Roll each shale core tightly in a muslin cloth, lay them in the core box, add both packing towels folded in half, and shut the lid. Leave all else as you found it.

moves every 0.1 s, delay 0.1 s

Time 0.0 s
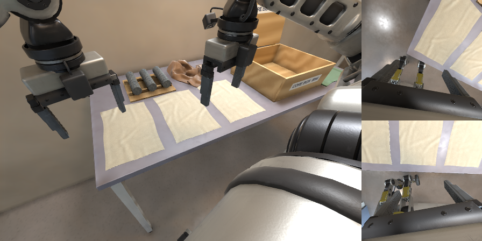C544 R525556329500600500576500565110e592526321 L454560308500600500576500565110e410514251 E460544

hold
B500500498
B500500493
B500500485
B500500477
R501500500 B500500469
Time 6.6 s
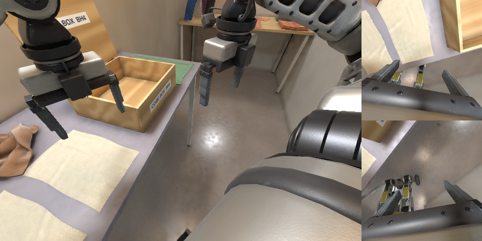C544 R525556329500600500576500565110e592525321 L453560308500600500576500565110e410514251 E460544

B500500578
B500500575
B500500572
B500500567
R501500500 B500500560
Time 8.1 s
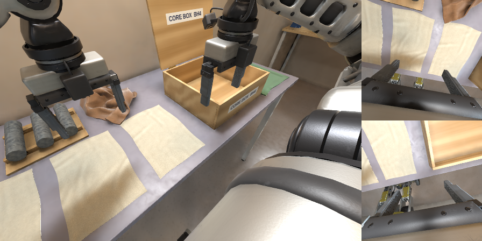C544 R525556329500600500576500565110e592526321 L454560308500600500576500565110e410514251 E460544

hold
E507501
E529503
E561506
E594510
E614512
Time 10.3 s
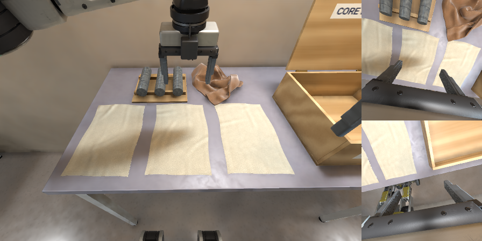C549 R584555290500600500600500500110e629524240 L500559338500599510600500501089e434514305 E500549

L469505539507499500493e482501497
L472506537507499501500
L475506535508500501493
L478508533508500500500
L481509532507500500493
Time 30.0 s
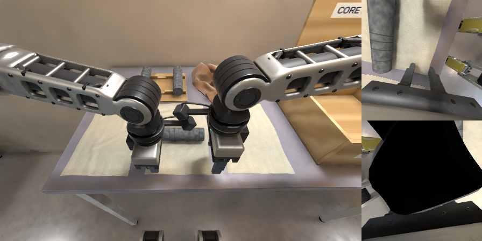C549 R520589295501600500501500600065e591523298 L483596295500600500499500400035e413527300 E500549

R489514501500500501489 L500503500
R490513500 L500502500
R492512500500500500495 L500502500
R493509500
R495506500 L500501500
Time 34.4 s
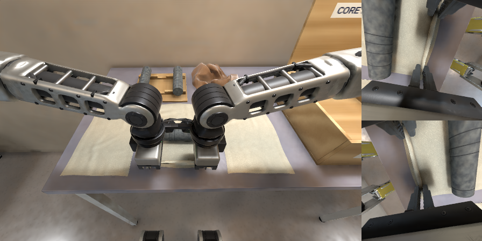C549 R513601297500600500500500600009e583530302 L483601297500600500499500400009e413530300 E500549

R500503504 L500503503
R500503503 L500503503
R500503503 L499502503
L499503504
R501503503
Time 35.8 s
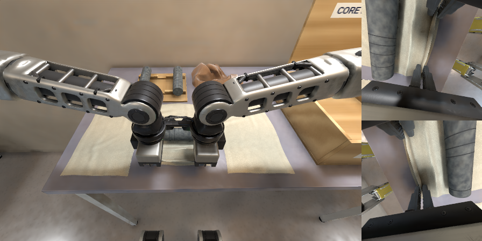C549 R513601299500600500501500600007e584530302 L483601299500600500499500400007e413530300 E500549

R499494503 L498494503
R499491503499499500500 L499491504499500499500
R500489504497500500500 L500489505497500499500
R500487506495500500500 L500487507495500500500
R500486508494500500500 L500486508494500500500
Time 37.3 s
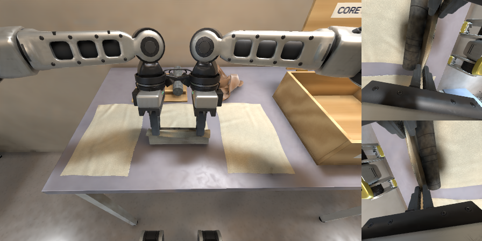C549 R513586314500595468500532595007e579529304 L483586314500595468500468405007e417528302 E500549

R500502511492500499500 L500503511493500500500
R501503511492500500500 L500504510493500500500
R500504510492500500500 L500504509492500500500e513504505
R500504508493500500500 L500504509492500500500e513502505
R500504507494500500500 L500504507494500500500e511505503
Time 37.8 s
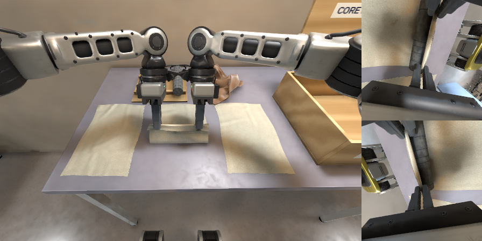C549 R513587319500589455500545589007e574532305 L483587319500589455500455411007e422531304 E500549

R500504506495500500500 L500504506495500500500e510506503
R500505506495500500500 L500505506495500500500
R500505505495500500500 L500505506495500500500
R500505505496500500500 L500504504496500500500
R501504503496500500500e493501501 L500504503496500500500
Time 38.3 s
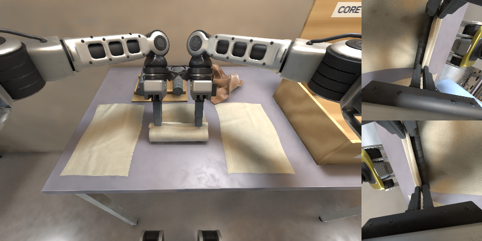C549 R513590323500584445500555584007e568535306 L483590323500584446499446416007e429534305 E500549

R500504502497500500500 L500504502497500501500
L500503502
hold
R500500500500500500500 L499500500500500500500
hold
L500500500
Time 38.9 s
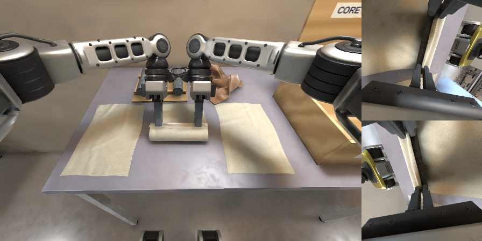C549 R513591323500582443500557582007e566535307 L483591323500582443500443418007e431535306 E500549

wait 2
R500501501 L500501501
R501502502500500500506 L500502501499500500506
R501503503 L500502502
R500502503500500500512 L500502503500500500511
R499501503 L500502504
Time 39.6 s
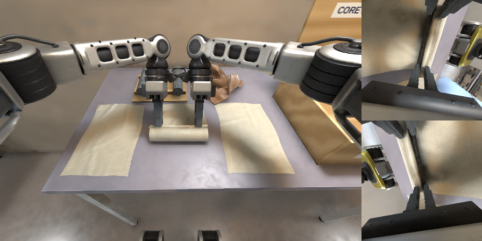C549 R513592324500582443500557582023e566536307 L483592324500582443500443418024e432536306 E500549

R500500505 L500501505501500500500
R500499506502500500500 L500498506503500500500
R500496506505500500500 L500496507505500500500
R500493506506500500500 L500494506505500500500
R500493505506500500500 L500492505506500500500
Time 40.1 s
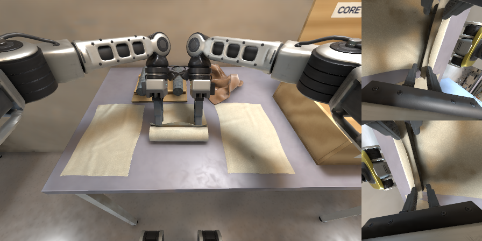C549 R513591326500584446500554584024e565535307 L483591327500584446500446416024e432535306 E500549

R500493504509500500500 L500492503509500500500
R500492502511500500500 L500493502511500499500
R500493500512500500500 L500493500512500499500
R500494499510500500500 L500493499511500500500
R500495498508500500500 L500495498508500500500
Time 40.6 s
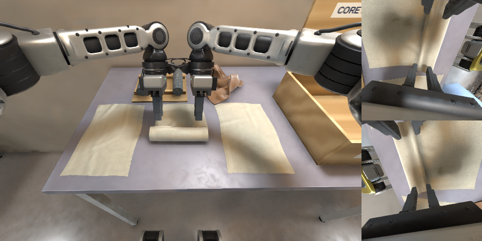C549 R513587328500593463500537593024e572530306 L483587328500593463499463407024e425529305 E500549

R500496498506500500500 L500496499505500500500
R500498499 L500498499
hold
hold
hold
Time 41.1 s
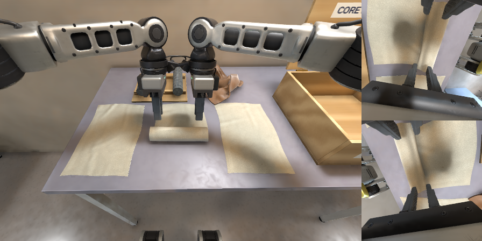C549 R513585327500595470500530595024e574528305 L483585328500595469499469405024e423528304 E500549

hold
hold
hold
hold
R500500498502500500506 L500501498502500500505
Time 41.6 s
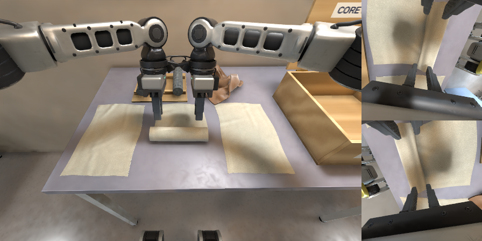C549 R513585327500595469500531595024e574528305 L483585328500595469499469405024e423528304 E500549

R500500496504500500517e505494498 L500501496504500500516e493495498
R500501494507500500500 L500501494507500500500e492491497
R500502492509500499514 L500501492509500500514e489494496
R500503491510500500500 L500503491511500500500e487495495
R500503491512500500508 L500503491512500500508e488494495
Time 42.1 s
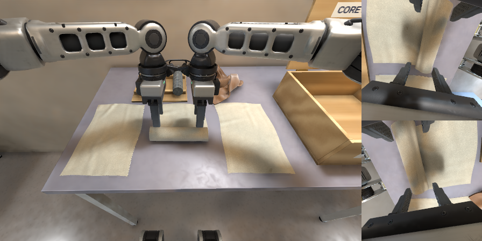C549 R513586324501598480500520598055e577526304 L483586324500598480499480402054e420526303 E500549

R500506491512500500500 L500506491511500500500
R500509493510500500504 L500509493510500500504
R500511496507500500500 L499511496508500500500
R500512498505500500500 L499512498505500500500
R500513499503500500500 L500513499503500500500
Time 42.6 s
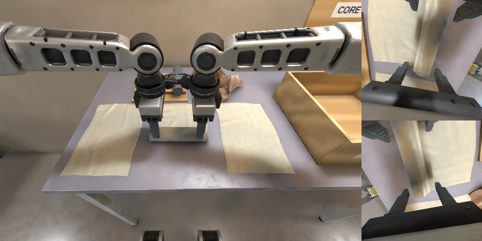C549 R513590321500600499500501600067e582525303 L483590321500600499500499400066e415524301 E500549

R500512499 L501512499
R500510499 L500511499
R500509500 L500509500
R500508500 L500507500
R500505500 L500505500
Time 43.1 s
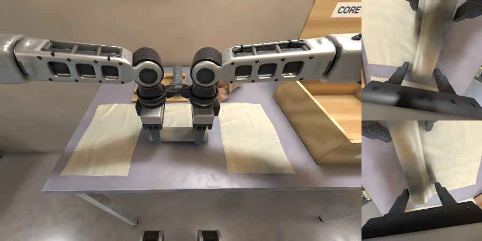C549 R513596321500600500500500600067e582528303 L483596321500600501499501400066e415527301 E500549

R500502500
hold
hold
R500500499500500500494 L500500500500500500494
R500500499500500500489 L500500499500500500489
R500500499
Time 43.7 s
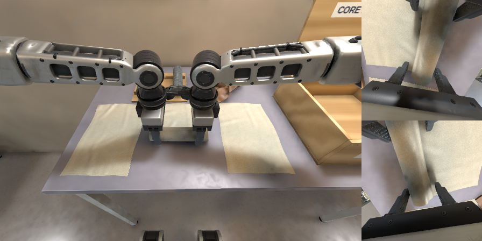C549 R513597320500600500500500600055e582528303 L483597321500600501499501400055e415528301 E500549

R500500499 L500500499
L500500499
hold
hold
R500500500500500500494 L500500500500500500495
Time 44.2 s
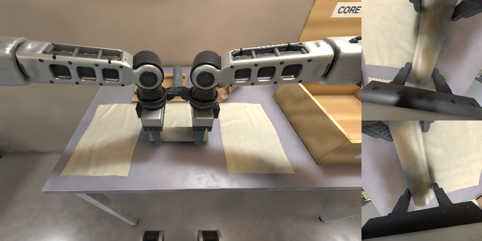C549 R513597320500600500500500600056e582528303 L483597320500600501499501400055e415528301 E500549

R500500499 L500500499
hold
hold
R500500500500500500495 L500500500500500500494
hold
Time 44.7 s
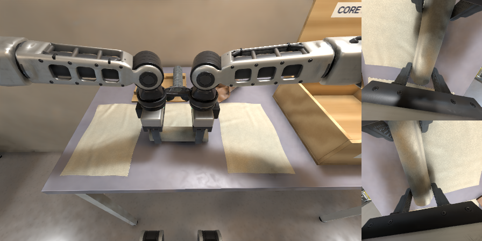C549 R513597320500600500500500600050e582528303 L483597320500600501499501400050e414528301 E500549

hold
hold
R500500500500500500494 L500500500500500500494
hold
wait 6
R500499500499500500500 L500500499498500500500
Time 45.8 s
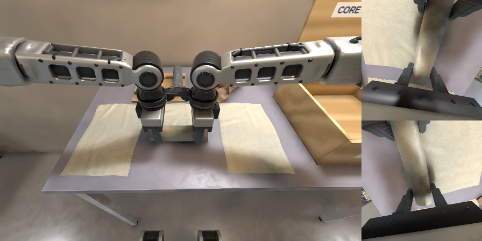C549 R513597320500600500500500600043e582528303 L483597320500600501500501400043e414528301 E500549

R500499499497500500500 L500499499497500500500
R500499499495500500500 L500499499495500500500
R500498499494500500500 L500498499493500500500
R500498500492500500500e497500501 L500498500492500500500
R500498500491500500500 L500498500492500500500
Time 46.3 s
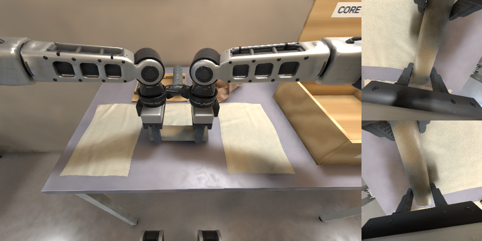C549 R513597319500600490500510600043e581529303 L483597319500600490500490400043e416529301 E500549

R500499500491500500500 L500499500491500500500
R500499500491500500500 L500499500491500500500
R500498500491500500500 L500498500491500500500
R500498499491500500500 L500498499491500500500
R500499500491500500500 L500499500491500500500
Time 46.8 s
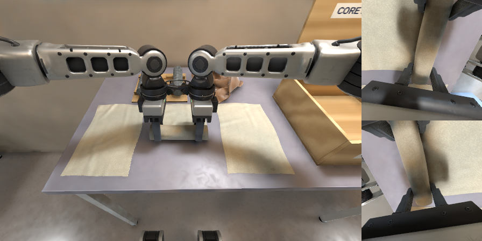C549 R513597319500596473500527596043e578532304 L483597319500596473500473404043e419532303 E500549

R500499500491500500500 L500499500491500500500
R500499500491500500500 L500499500491500500500
R500499500491500500500 L500499500491500500500
R500500500491500500500 L500499500491501500500
R500500500491500500500 L500499500491500500500
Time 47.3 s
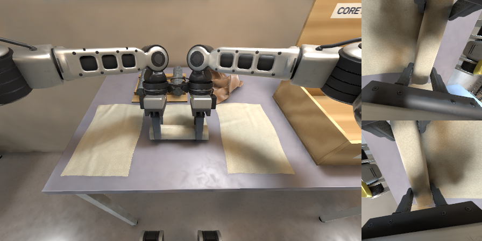C549 R513597319500590457500543590043e573536305 L483597319500590457499457410043e423535304 E500549

R500500500492500500500 L500500500492500500500
R500500500493500500500 L500500500493500500500
R500500501495500500500 L500500501495500500500
R501501500496500500500 L500500500496500500500
R500501500 L500501500
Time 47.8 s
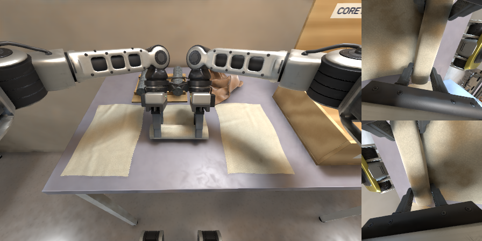C549 R513597320500584446500554584043e570538306 L483597320500585447500447415043e427538305 E500549

hold
hold
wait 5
L500501500499500500510
hold
L500504500500500500500
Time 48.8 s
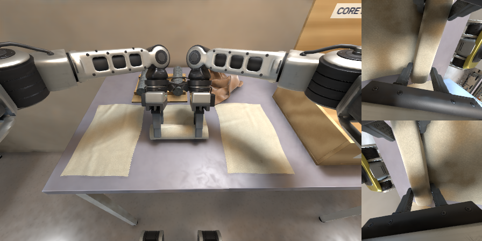C549 R513597320500584446500554584043e569538306 L483596320500584446500446416052e427538305 E500549

hold
hold
L500504500500500500492
hold
L500502500
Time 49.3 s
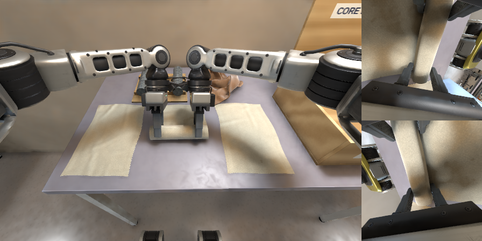C549 R513597320500584446500554584043e569538306 L483597320500584446500446416044e427538305 E500549

L500501500500500500506
hold
hold
hold
L499502501500500500506
L499501502
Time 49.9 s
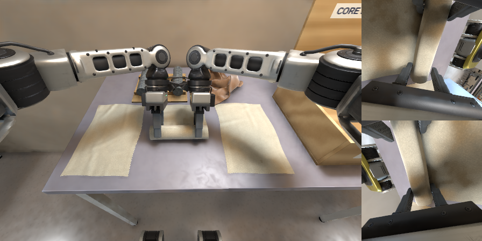C549 R513597320500584446500554584043e569538306 L483596320500584446499446416049e427538305 E500549

L499500503
Le501495501
Re500498500
hold
hold
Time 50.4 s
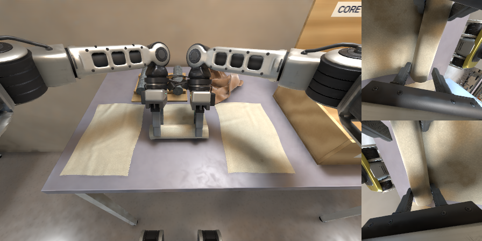C549 R513597320500584446500554584043e569537306 L483596320500584446499446416055e428535305 E500549

hold
hold
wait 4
L500498502501500500500
L500496504503500500500
L501493505506500500500
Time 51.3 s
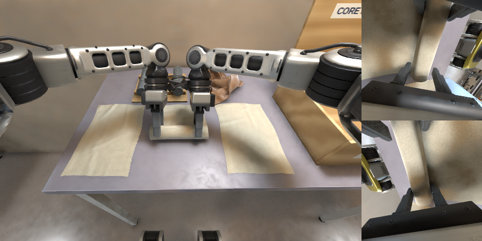C549 R513597320500584446500554584043e569538306 L483595321500585447499447415055e428535305 E500549

L501491505508500500497
L500490505510500500500
L499491503511500500495
L500490500512500500500
L500491498513500500493
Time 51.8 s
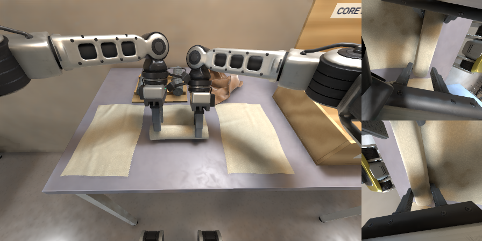C549 R513597320500584446500554584043e569538306 L483590323500594465500465406047e422529304 E500549

L500493495514500500500
L500496493514500500488
L500498491512500500500
L500500489511500500487
L500501488510500500500
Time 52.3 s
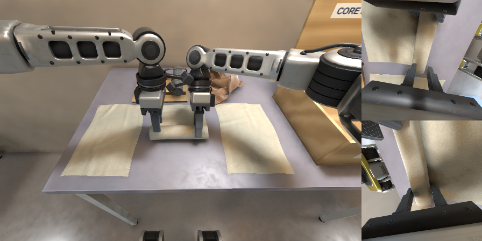C549 R513597320500584446500554584043e569538306 L483588319500599487500487401016e417525302 E500549

L500502488509500499497
L500502492507500500500
L499503497504500500500
L500505499
L500506499
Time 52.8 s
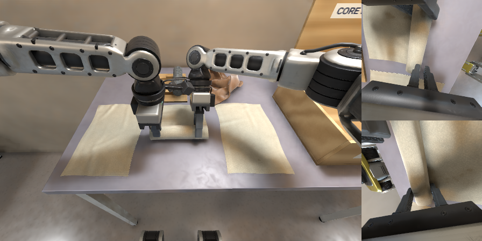C549 R513597320500584446500554584043e569538306 L483589315500600500500500400012e413523300 E500549

L500505500
L500504500
L500503500
hold
hold
hold
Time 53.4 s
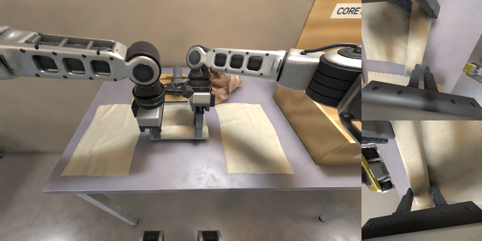C549 R513597320500584446500554584043e569538306 L483591315500600500499500400012e413524300 E500549

hold
hold
hold
R501501500499500500510
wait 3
R501502501500500500503
R501501502
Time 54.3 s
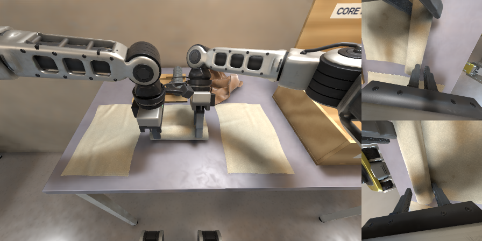C549 R513596320500584445500555584053e569537306 L483591315500600500499500400012e413524300 E500549

R501500503
hold
hold
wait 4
R500499502502500500500
R500496504504500500500
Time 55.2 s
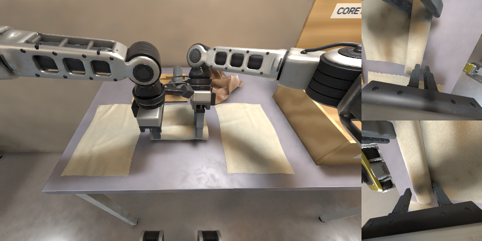C549 R513596320500584446500554584055e569537306 L483591315500600500499500400012e413524300 E500549

R499493505506500500500
R499491505508500500497
R500490504510501500500
R500490503512501500500
R500490500513500500495
